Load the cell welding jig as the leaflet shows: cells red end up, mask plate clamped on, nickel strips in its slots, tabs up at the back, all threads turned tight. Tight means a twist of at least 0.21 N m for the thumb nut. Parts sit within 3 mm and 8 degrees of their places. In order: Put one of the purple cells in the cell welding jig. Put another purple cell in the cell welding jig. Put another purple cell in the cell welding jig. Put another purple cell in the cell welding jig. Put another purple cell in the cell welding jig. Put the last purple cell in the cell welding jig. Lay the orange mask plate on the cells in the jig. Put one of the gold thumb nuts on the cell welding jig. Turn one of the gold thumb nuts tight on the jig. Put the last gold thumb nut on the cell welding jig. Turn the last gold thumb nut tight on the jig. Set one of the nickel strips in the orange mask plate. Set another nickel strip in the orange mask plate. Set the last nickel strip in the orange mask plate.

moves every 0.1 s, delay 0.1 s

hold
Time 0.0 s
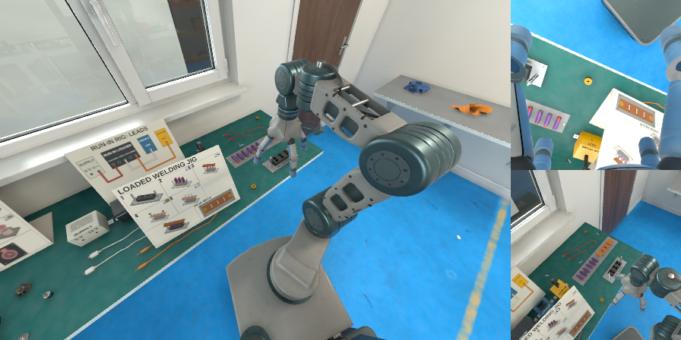C551 R526609359500600500406500467160t500407658i593500658m500593658r407500658e561549296 E481550

Ri503500499r497500499
Ri511500495r489500495
Ri518500490r482500490
Ri521500487r479500487
hold
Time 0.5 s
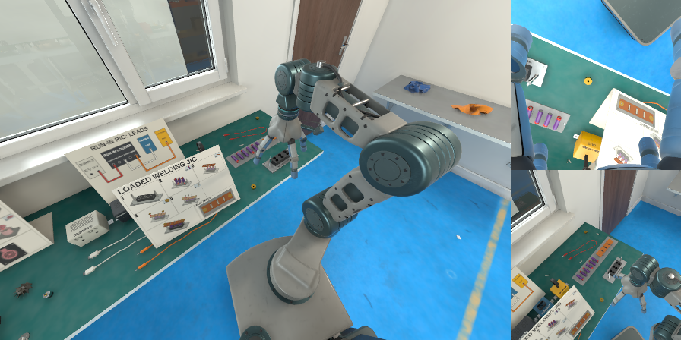C551 R526609359500600500406500467160t500407658i609500649m500593658r391500649e561549296 E481550

Ri512500491r488500491
Ri509500493r491500493
hold
Rt500501500i504500497m500499500r496500497
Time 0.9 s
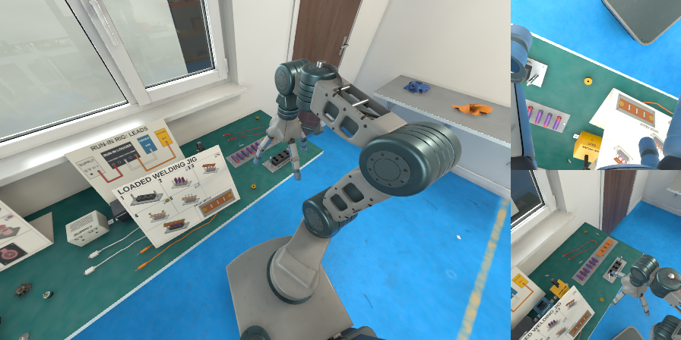C551 R526609359500600500406500467160t500407658i622500640m500593658r378500640e561549296 E481550

R500499500t500512500m500488500
hold
R500498500t500511499m500489499
R500499500t500511499m500490499
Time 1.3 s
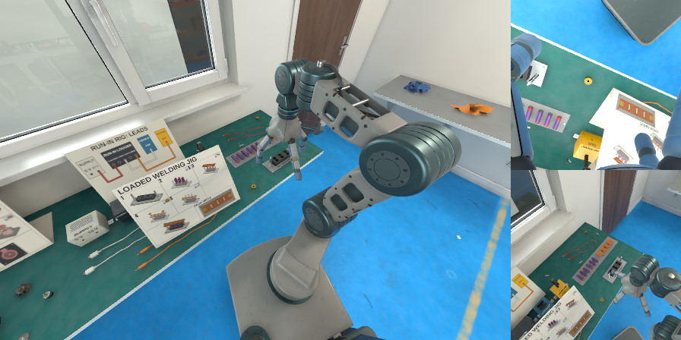C551 R526609359500600500406500467143t500419658i624500638m500581658r376500638e561549296 E481550

Rt500512500m500489500
Rt500512500m500488500
Rt500513500m500488500
Rt500512500m500488500
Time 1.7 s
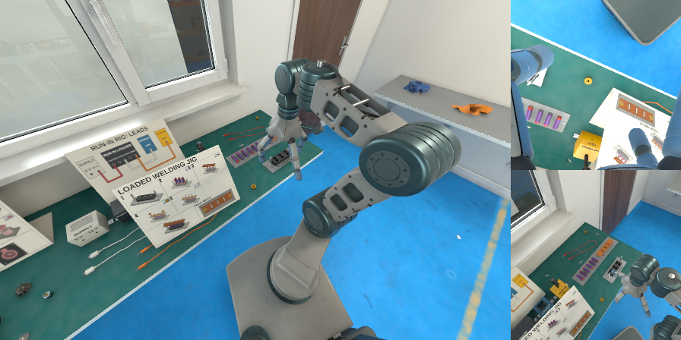C551 R526609359500600500406500467114t500435657i624500638m500568658r376500638e561549296 E481550

Rt500512500m500488500 B500500494
Rt500512500m500488500 B500500483
Rt500512500m500488500 B500500469
R501500500t500512500m500488500 B500500457
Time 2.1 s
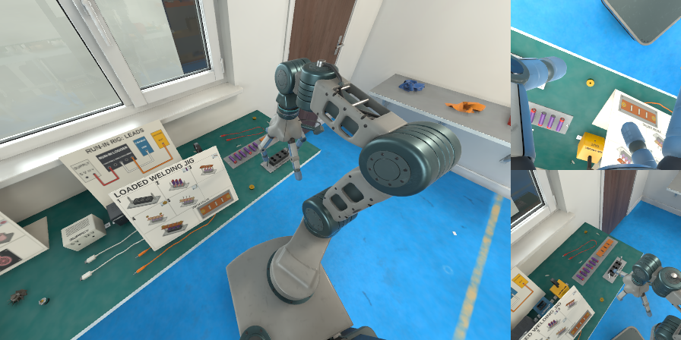C551 R526609359500600500406500467084t500450657i624500638m500554658r376500638e561549296 E481550

Rt500512500m500488500 B500500448
Rt500512500m500488500 B500500440
Rt500512500m500488500 B500500434
R501500500t500512500m500487500 B500500429
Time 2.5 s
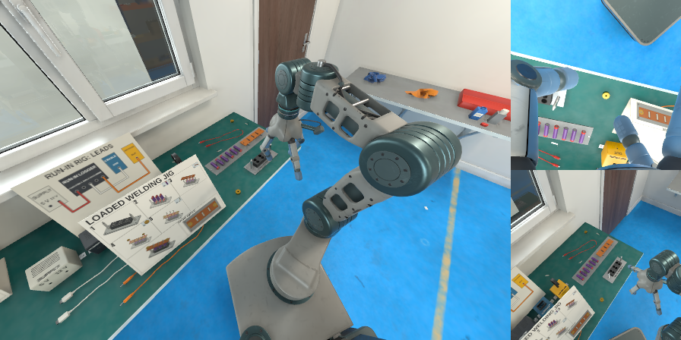C551 R526609359500600500406500467055t500466658i624500638m500540658r376500638e561549296 E481550

Rt500512500m500487500 B500500426
Rt500508500m500487500 B500500424
Rt500505500m500489500 B500500425
Rt500503500m500494500 B500500429
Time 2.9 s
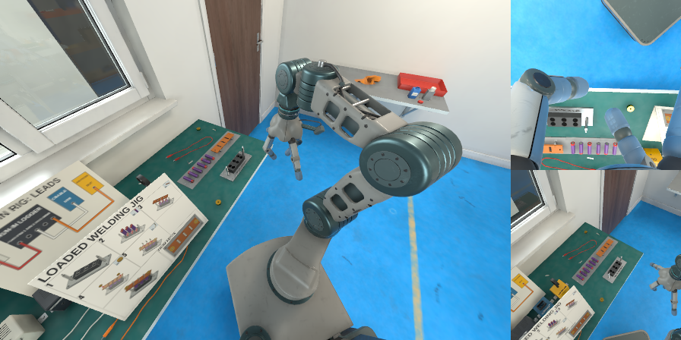C551 R526609359500600500406500467028t500477658i624500638m500525658r376500638e561549296 E481550

Rt500503499m500496498 B500500435
Rt500509496i498500502m500488494r502500502 B500500442
Rt500501500i500500499m500499500r500500499 B500500450
R499500500t500498501 B500500461
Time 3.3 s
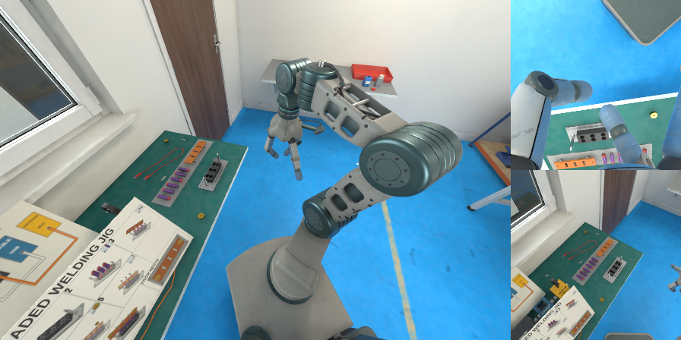C551 R526609359500600500406500467013t500484655i623500639m500516655r377500639e561549296 E481550

Ri501500499r499500499 B500500473
Rm500502501 B500500485
R499500500 B502500495
B508500500
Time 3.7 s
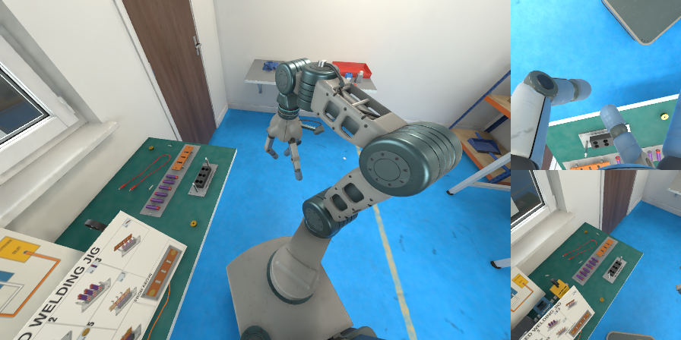C551 R526609359500600500406500467021t500480657i624500638m500520657r376500638e561549296 E481550

B518500501
B529500501
B539500501
R499500501 B548500501
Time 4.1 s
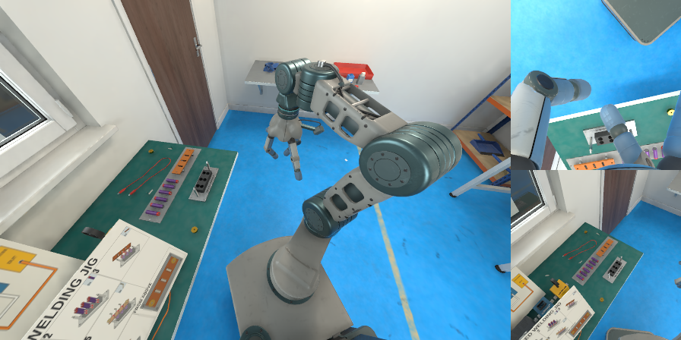C551 R526609359500600500406500467021t500480657i624500638m500520657r376500638e561549296 E481551

B555500500
B560500500
B563500500
B565500501
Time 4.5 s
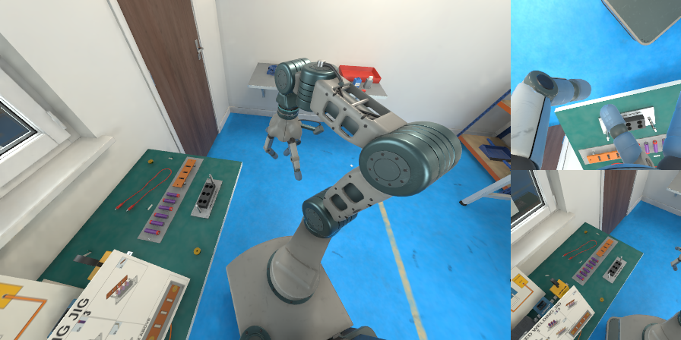C551 R525608359500600500406500467021t500480657i624500638m500520657r376500638e561549296 E481550

B565500501
B562500501
B558500500
B552500500
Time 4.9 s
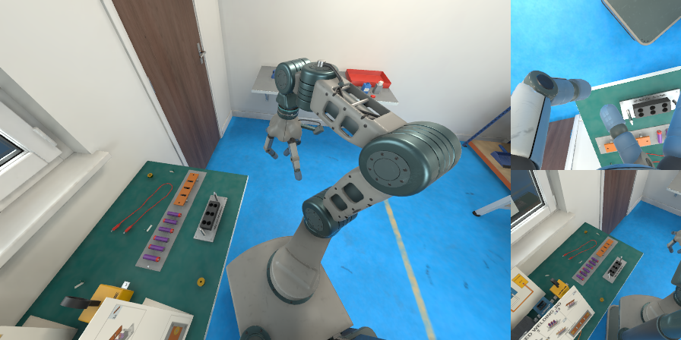C551 R525609359500600500406500467021t500480657i624500638m500520657r376500638e561549296 E481550

B544500500
B535500500
B525500500
B514500500
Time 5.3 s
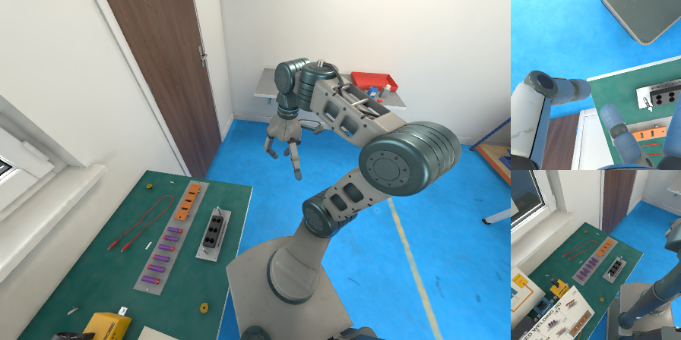C551 R526609359500600500406500467021t500480657i624500638m500520657r376500638e561549296 E481550

B505500502
B500500507
B499500517
B500500527
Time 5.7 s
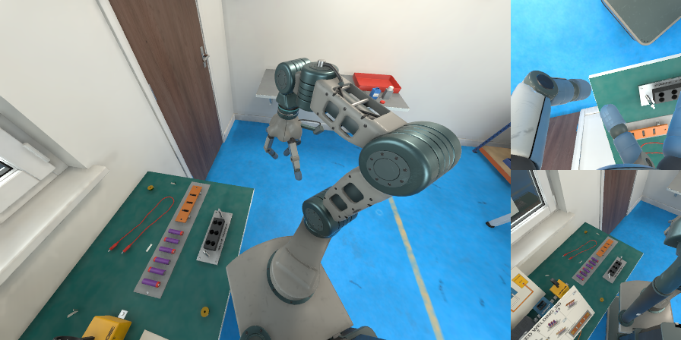C551 R525609359500600500406500467021t500480657i624500638m500520657r376500638e561549296 E481550

B500500537
R499500500 B500500545
B500500553
B500500559
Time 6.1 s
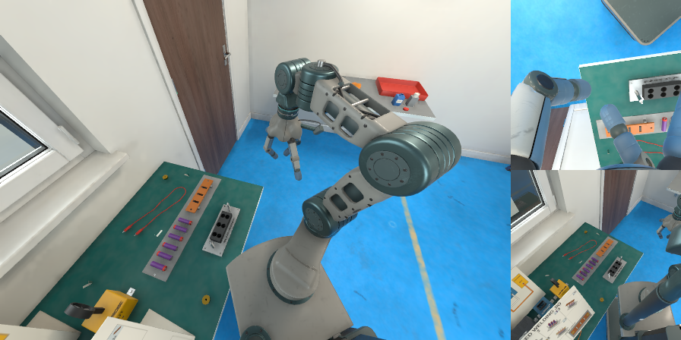C551 R525609359500600500406500467021t500480657i624500638m500520657r376500638e561549296 E481550

B500500565
B500500570
B500500575
R499500500 B500500578
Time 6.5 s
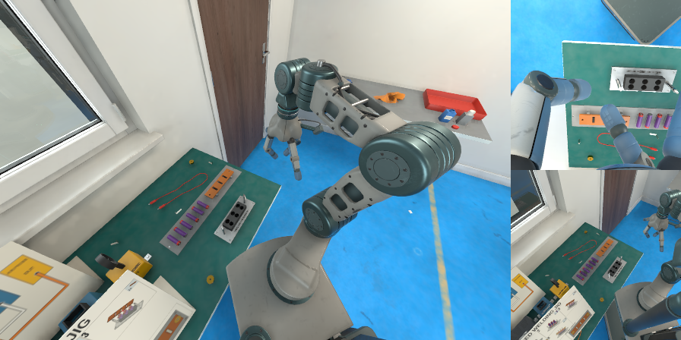C551 R525609359500600500406500467021t500480657i624500638m500520657r376500638e561549296 E481550

B500500579
B500500579
B500500578
B500500576
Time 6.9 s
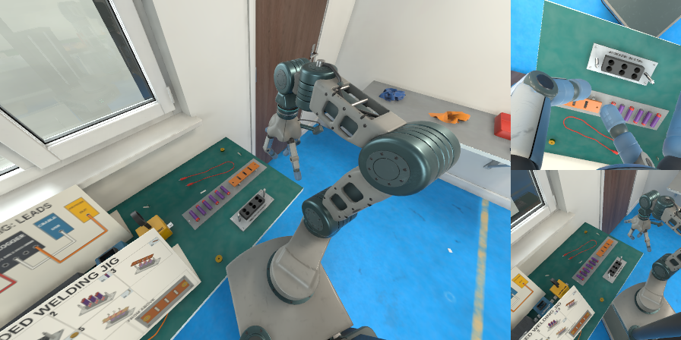C551 R525609359500600500406500467021t500480657i624500638m500520657r376500638e561549296 E481550

B500500573
B500500568
B500500562
B500500555
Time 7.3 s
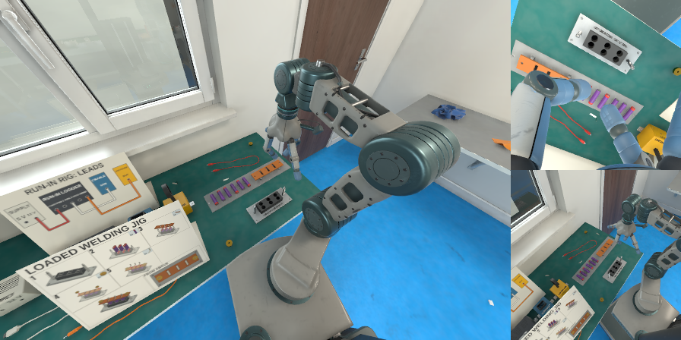C551 R525609359500600500406500467021t500480657i624500638m500520657r376500638e561549296 E481550

R501500500 B500500548
B500500539
B500500530
B500500521
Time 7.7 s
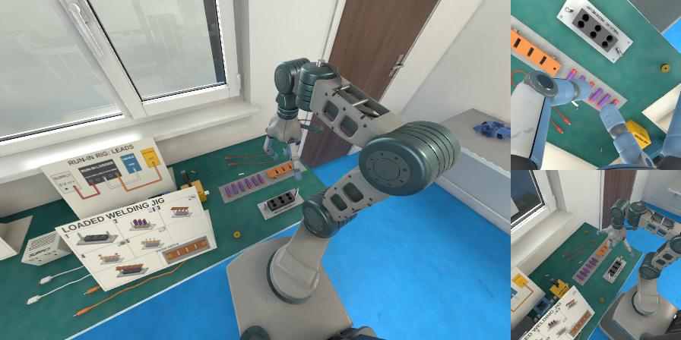C551 R525609359500600500406500467021t500480657i624500638m500520657r376500638e561549296 E481550

B500500512
R501500500
hold
hold
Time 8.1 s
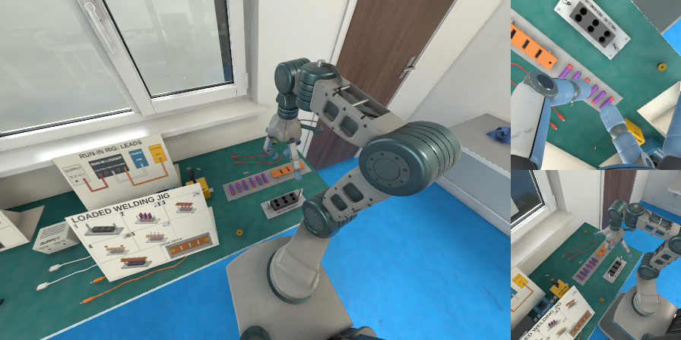C551 R525609359500600500406500467021t500480657i624500638m500520657r376500638e561549296 E481550

hold
E500501
E495510
E488524
E484530
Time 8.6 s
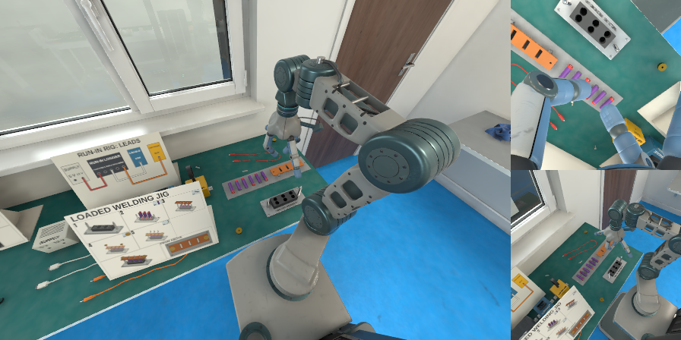C553 R523608360500600500406500465021t500480657i624500638m500520657r376500638e560548298 E480553

E488523
hold
hold
hold
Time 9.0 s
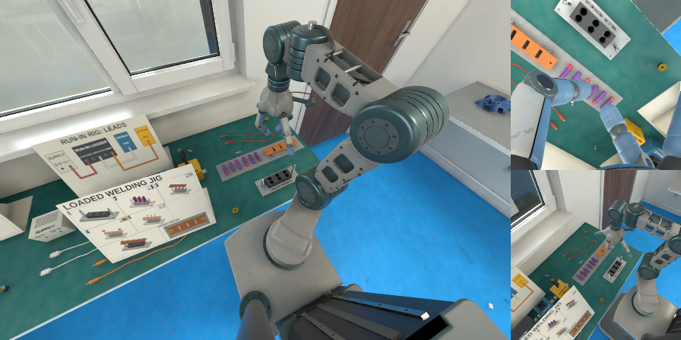C557 R518606362500600500408500462021t500480657i624500638m500520657r376500638e557547301 E477557

hold
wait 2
R498508504500510500500
R496517508500521500500
R495526512500533500500
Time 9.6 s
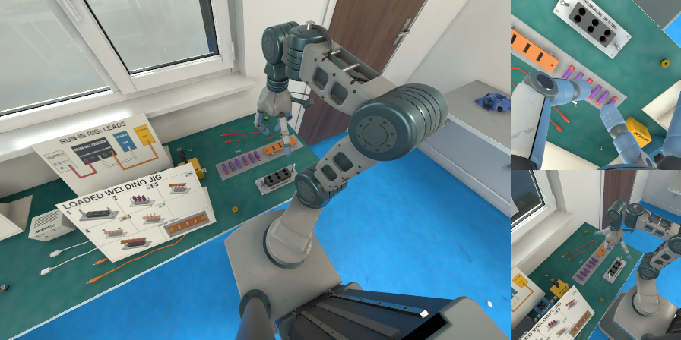C557 R517610363500600500403500476021t500480657i624500638m500520657r376500638e556547303 E477557

R495532515500541500500
R494535516500545500500
R494536517500546500500
R494536517501546500500
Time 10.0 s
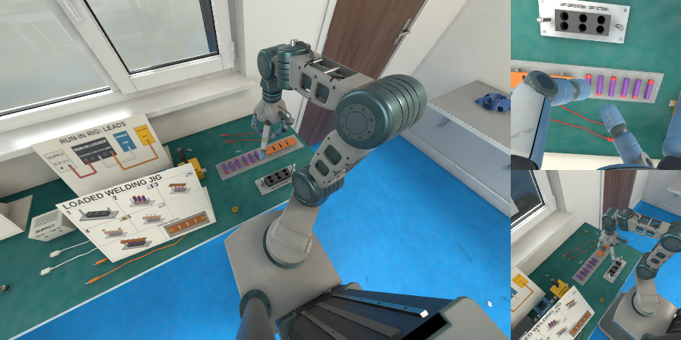C557 R515624370500600499408501539021t500480657i624500638m500520657r376500638e550546309 E477557

R494536517501546500500
R494536517501546500500
R494536517501545500500
R494536517501545501500
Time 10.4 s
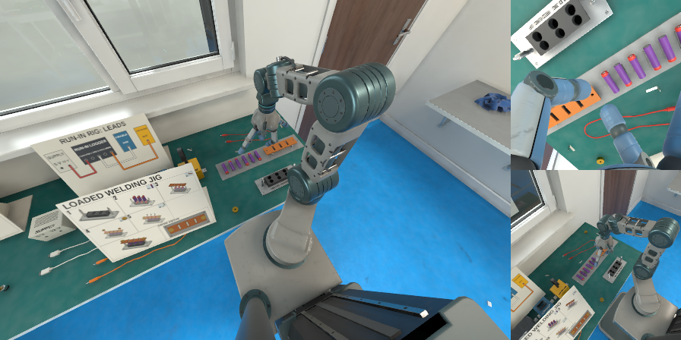C557 R512640377501600499453501588022t500480657i624500638m500520657r376500638e542546319 E477557

R494535517501546501500
R494535517501546500500e484506529
R494536517501546500500
R494536517501546500500
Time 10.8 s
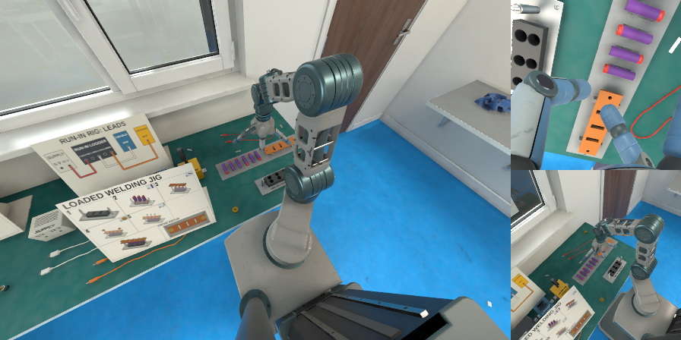C557 R510655385500600499519501598022t500480657i624500638m500520657r376500638e534548332 E477557

R494536517501545500500
R493535517501545500500
R494534516501544501500
R495528514501536501500
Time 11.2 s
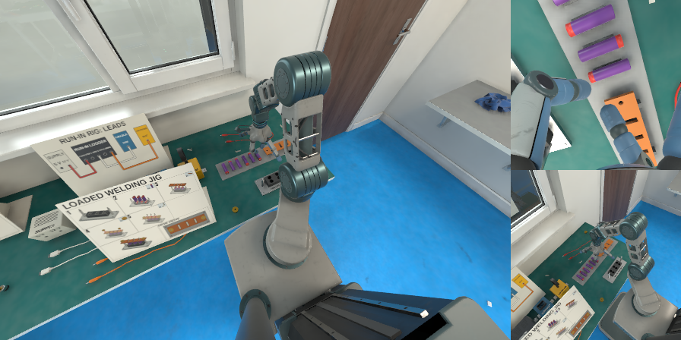C558 R507671391500600499576500565022t500480657i624500638m500520657r376500638e525554346 E477557

R497520510501525500500
R498510505501513500500
hold
hold
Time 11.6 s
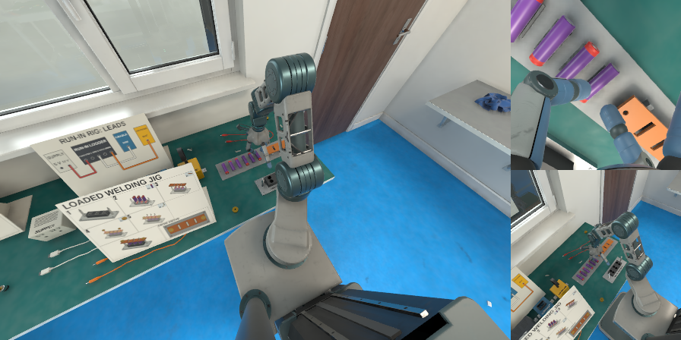C557 R506676394500600500590500545022t500480657i624500638m500520657r376500638e523556350 E477557

hold
R501508500
R501515500
R501517501
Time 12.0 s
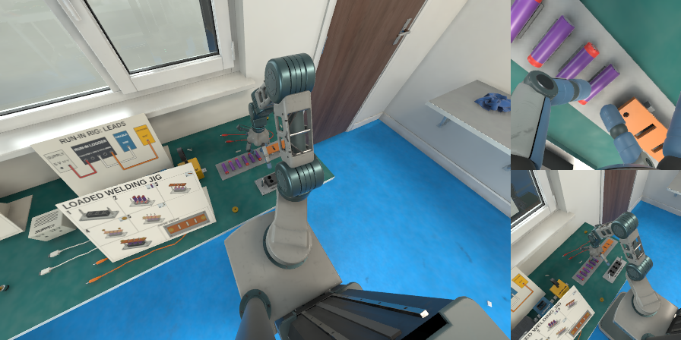C557 R506679394500600500589500545022t500480657i624500638m500520657r376500638e522558352 E477557

R500515501
R500514499
R500512500
hold
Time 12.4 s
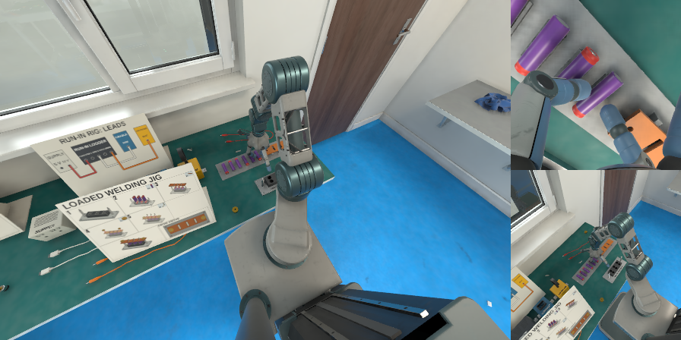C557 R506685394500600500589500545022t500480657i624500638m500520657r376500638e521561356 E477557

R500502500
hold
Rt500504500m500496500
hold
Rt500504500m500496500
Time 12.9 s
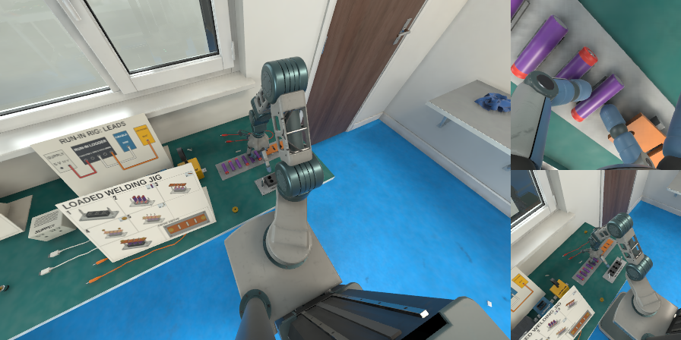C557 R506686394500600500589500545018t500482657i624500638m500519657r376500638e520561356 E477557

Rt500504500m500495500
Rt500502499i498500501m500496498r502500501
Ri496500504m500495497r504500504
Ri493500506r507500506
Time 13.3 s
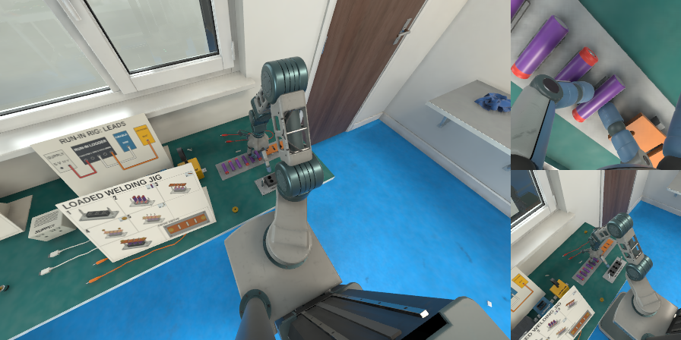C557 R506686394500600500589500545014t500484658i623500639m500517658r377500639e520561357 E477557

Rt500504499i494500505m500495498r506500505
Ri495500504r505500504
Ri495500504r505500504
Ri495500504r505500504
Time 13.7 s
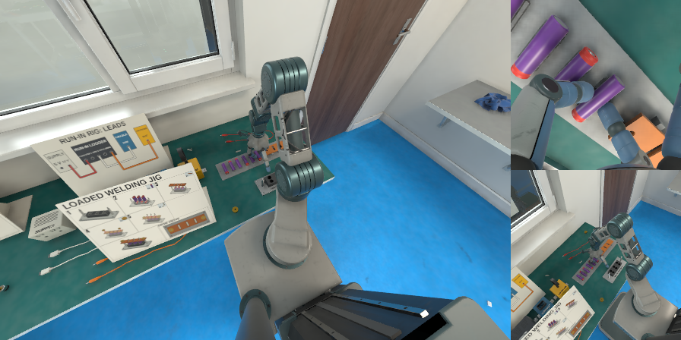C557 R506686394500600500589500545014t500484658i616500645m500517657r384500645e520561357 E477557

R501495500
R501486500i499500501r501500500
R500483501500493500500
R498486502500481500500i502500498m500494497r500500499
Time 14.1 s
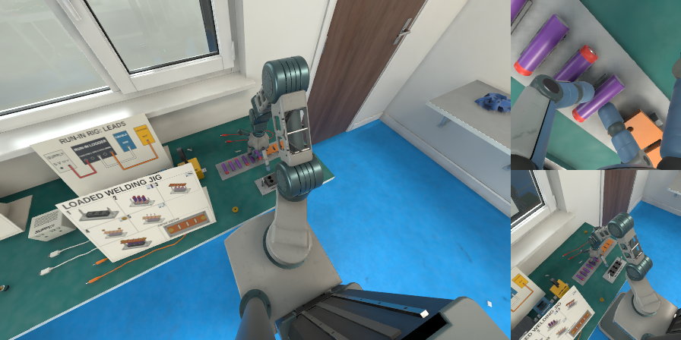C557 R507682394500600500589500546014t500484658i613500648m500517658r388500648e522559354 E477557

R497492504500469500500i504500497r501500501
R497497504500460500500i502500498
R498500505500456500500t500503498i499500500
R498500505500454500500
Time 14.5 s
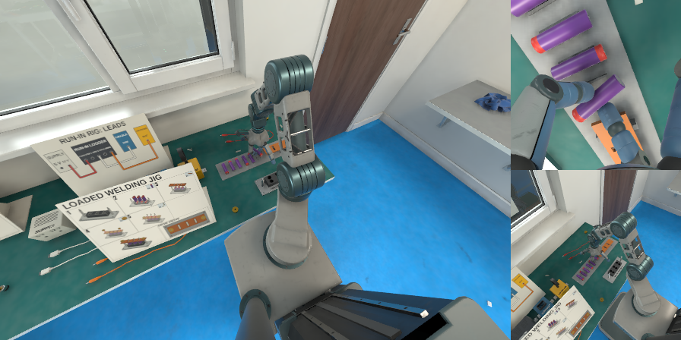C557 R506679396500600500557500582014t500484658i615500645m500517657r388500648e523559353 E477557

R497500505500454500500i497500502m500495498
R497500505500454500500
R497500505500454500500e505506501
R498500505500455500500
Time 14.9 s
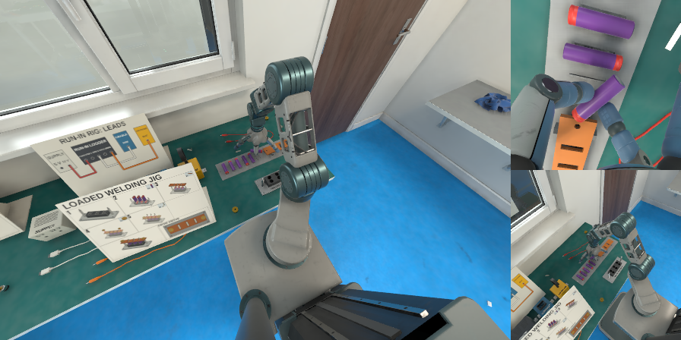C558 R504679398500600500491500600014t500484657i612500647m500517658r388500648e524561354 E477557

R498500505500455500500
R497500505500454500500
R497500505501454500500
R498500505501454500500
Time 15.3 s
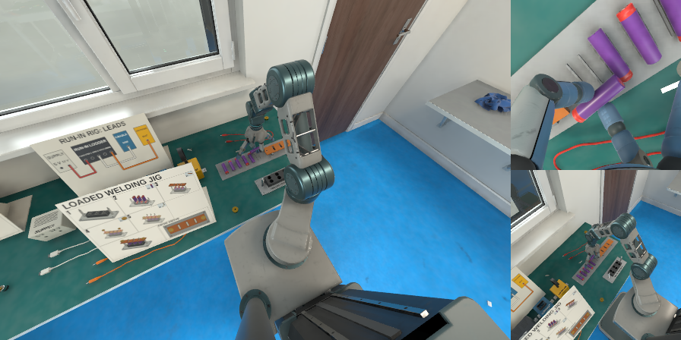C558 R503679400500600500431500572014t500484657i612500648m500517658r388500648e525562355 E477557

R497500505500454500500
R497500505500454500500
R497500505500454500500
R497500504500454500500
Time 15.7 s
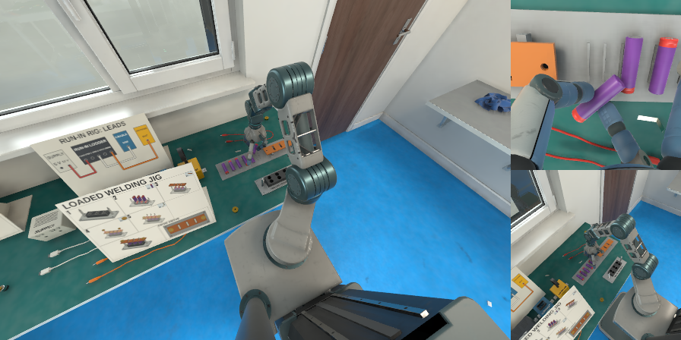C558 R502680402500600500401500512014t500484657i612500648m500517658r388500648e525564356 E477557

R497500504500460500500
R498500503500469500500
R499500502501480500500
R500500501501491500500
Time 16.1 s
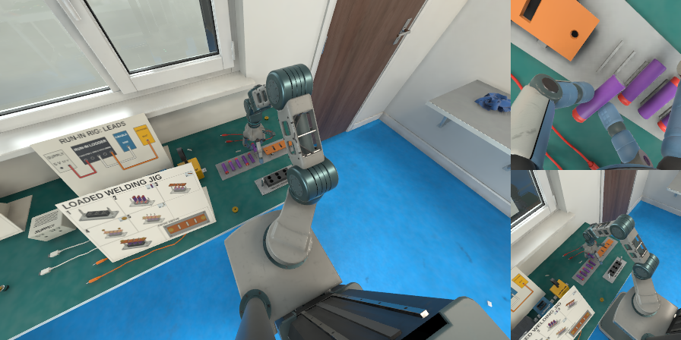C558 R501680404500600499409500459014t500484657i612500648m500517658r388500648e524565356 E477557

hold
hold
hold
R500508500
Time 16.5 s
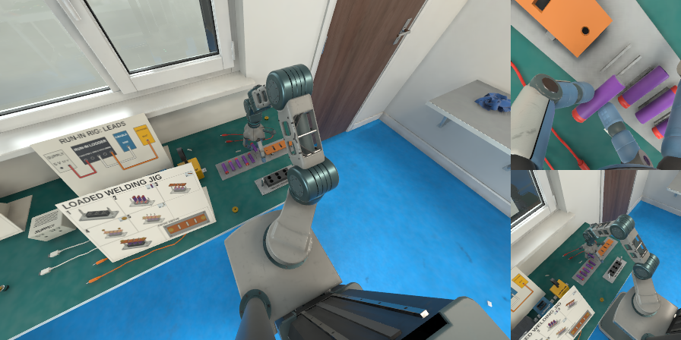C557 R501680404500600500411500455014t500484657i612500648m500517658r388500648e524565356 E477557

R500515500t500502499i501500499m500496498r499500499
R500516500i502500499r497500498
R500511500500499500500t500501500m500497499r498500498
R500506500t500501500i499500500m500499500r501500500
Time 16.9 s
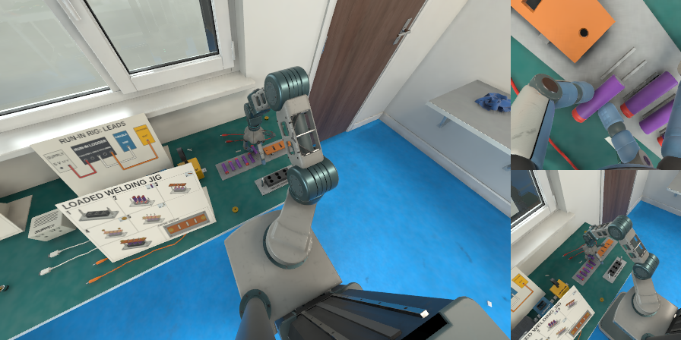C557 R501686404500600500411500455014t500484657i614500647m500517658r386500647e523568359 E477557

R500502501500500500500t500499500i498500501m500501500r502500501
Rt500497500m500504500
hold
Rm500502500
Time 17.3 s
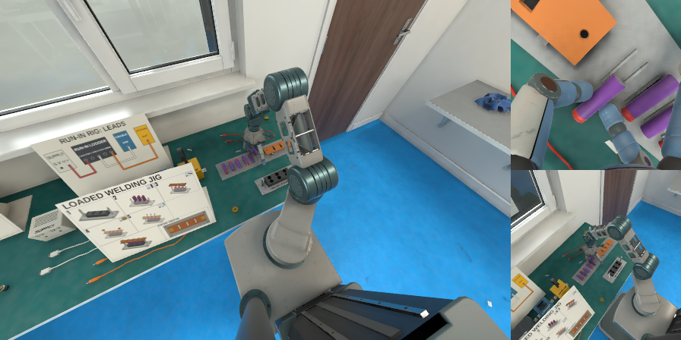C558 R501686404500600500411500455019t500481658i612500647m500520658r388500648e523569359 E477557

R499500501t500499500
R496500506502500501500
R494500511503500502500
R495502511503500502500
